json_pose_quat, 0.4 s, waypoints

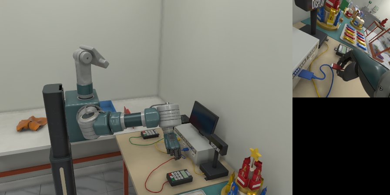R 507 -140 58, 15 -2 -99, -10 -100 0, 11, tips 15 33 123, 24 60 126, 6 57 124, -10 42 56, -22 42 51. Base. Camera 14 -1052 825, 30 88 -38, 95 -31 2
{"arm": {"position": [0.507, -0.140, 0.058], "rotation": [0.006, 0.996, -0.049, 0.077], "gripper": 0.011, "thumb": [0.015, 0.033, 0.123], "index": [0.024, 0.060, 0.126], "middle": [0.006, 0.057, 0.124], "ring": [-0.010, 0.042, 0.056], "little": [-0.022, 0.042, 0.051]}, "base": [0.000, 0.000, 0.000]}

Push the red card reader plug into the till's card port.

{"arm": {"position": [0.532, -0.142, 0.080], "rotation": [0.012, 0.995, -0.069, 0.070], "gripper": 0.000, "thumb": [0.017, 0.042, 0.121], "index": [0.023, 0.053, 0.123], "middle": [0.006, 0.056, 0.123], "ring": [-0.011, 0.043, 0.056]}}
